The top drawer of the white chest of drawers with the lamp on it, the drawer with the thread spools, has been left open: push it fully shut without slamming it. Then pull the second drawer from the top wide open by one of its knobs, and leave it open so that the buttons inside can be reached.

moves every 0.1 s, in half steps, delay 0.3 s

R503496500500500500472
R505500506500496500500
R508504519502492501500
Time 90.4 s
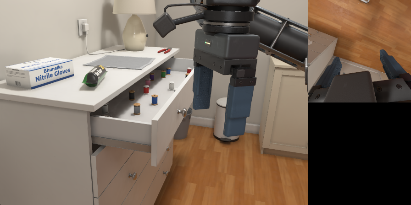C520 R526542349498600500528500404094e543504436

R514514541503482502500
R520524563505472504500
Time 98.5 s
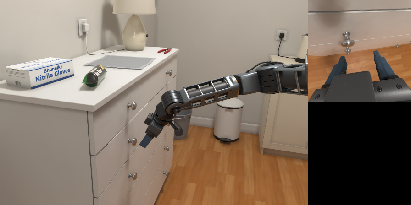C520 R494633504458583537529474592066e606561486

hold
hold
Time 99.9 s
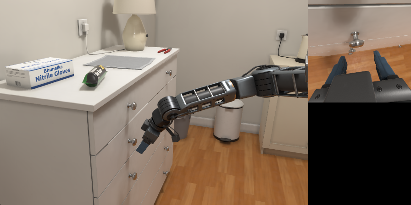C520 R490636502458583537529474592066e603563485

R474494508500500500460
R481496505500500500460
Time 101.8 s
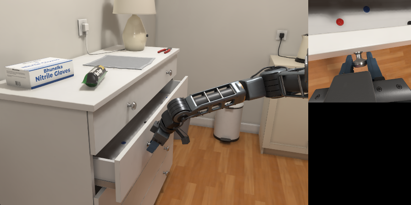C520 R505637497459584537530474592034e616564487

R602494465e584492499
R602494465499500494500e585490497
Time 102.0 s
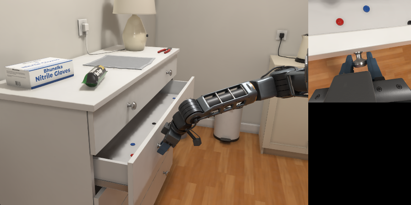C520 R516637494460584536530474592034e626564488

R602494465499500494500e586490493
R603494463e584488489
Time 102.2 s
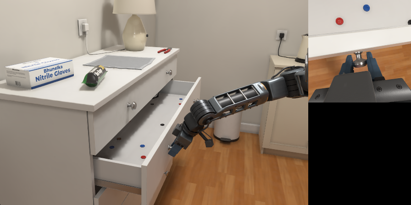C520 R527637491461585536530474592034e635564488

R599494465498500496500e582486485
R584494469498500496500e568488484
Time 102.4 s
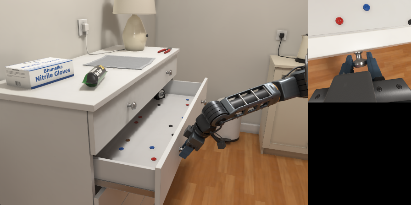C520 R537637488462585536529474592034e644563487

R568494474498500496500e554488486
R546494479e536492489
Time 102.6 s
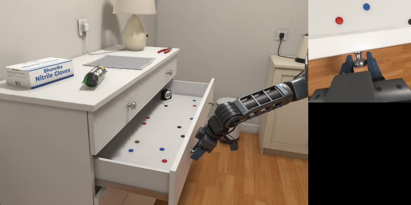C520 R545637485463586536529474592034e649563486

R529494485500500497500e519494495
R516492489
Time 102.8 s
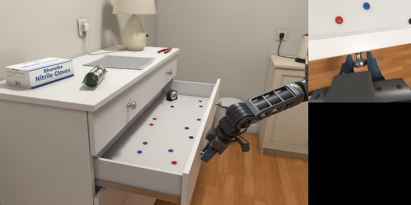C520 R553637483464586535529474592034e657562484

hold
hold
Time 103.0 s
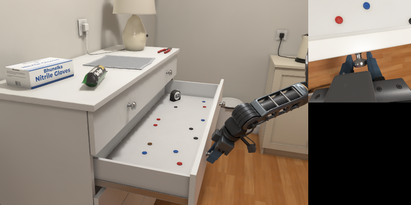C520 R558637481464587535529475592034e663561482

hold
R499492494501500498513
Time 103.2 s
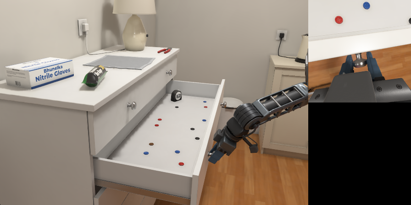C520 R559637481465587535530475592034e663561482

hold
hold
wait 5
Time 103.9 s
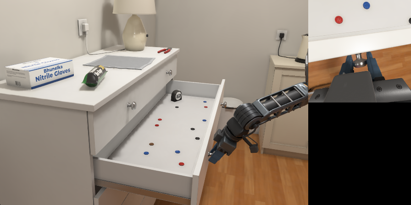C520 R559637481465587535530475592034e663561482

R503496500500500500540
R508490499500500500540
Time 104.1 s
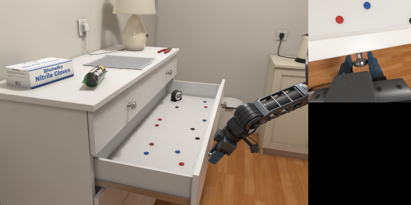C520 R559637480465587535529475592043e663561482

R516480495501500498539
R527468491500500497500
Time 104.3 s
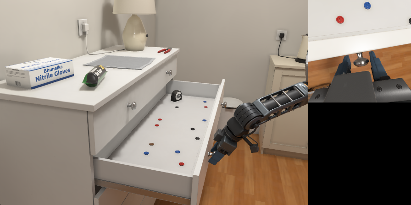C520 R559636480465587535529474592051e663560482

R538454486
R548444486500500497500e541454489
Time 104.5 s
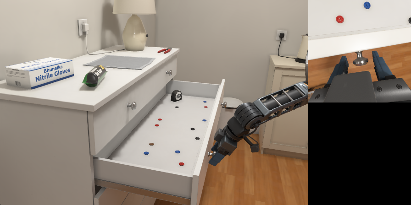C520 R559636480465587535529474592065e663560482

R549444485500502497500e545454487
R545450487500502497500e541456486
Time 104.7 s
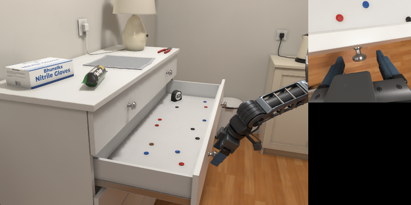C520 R563632479466587535529474592087e667555481

R533460490e531464489
R523474493498500499500e517476491
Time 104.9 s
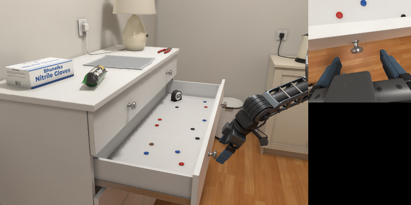C520 R567628478467588535529474592094e670552481

R512484494
hold
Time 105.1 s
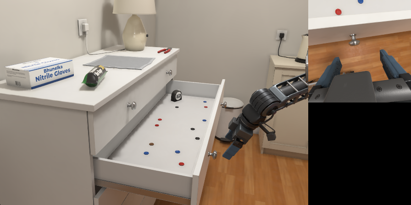C520 R572621476468588535529474592094e676546478

hold
hold
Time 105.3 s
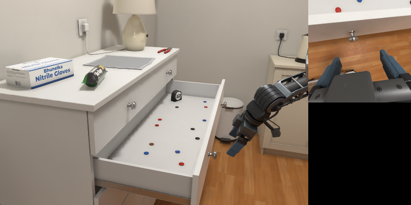C520 R574620475468588535529474592094e676545478

hold
hold
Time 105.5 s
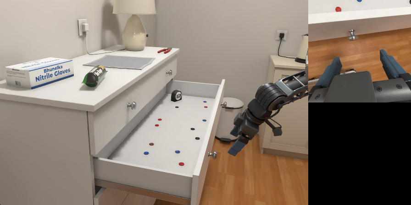C520 R574619475468588535529474592094e677544478

R501498498
hold
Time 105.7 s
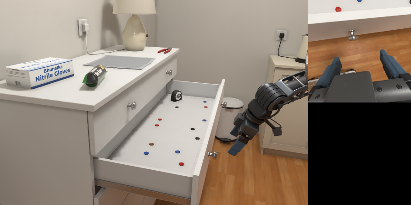C520 R574619475468588535529474592094e677544478

hold
hold
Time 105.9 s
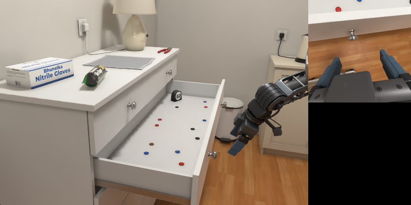C520 R574619475468588535529474592094e677544478

hold
hold
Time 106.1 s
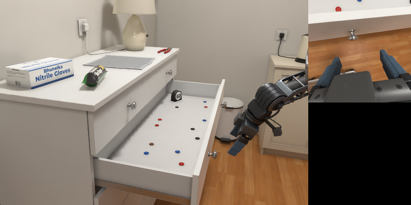C520 R574619475468588535529474592094e677544478

hold
hold
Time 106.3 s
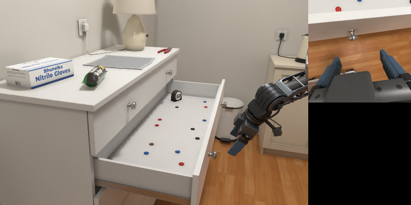C520 R574619475468588535529474592094e677544478

done
